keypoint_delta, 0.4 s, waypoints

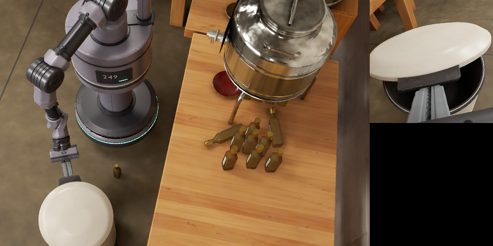R -326 1845 659, 19 65 -74, -97 -1 -25, 3. Camera 2298, 8 89 46, 100 -9 0

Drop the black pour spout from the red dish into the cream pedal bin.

R507464469504468477513468479
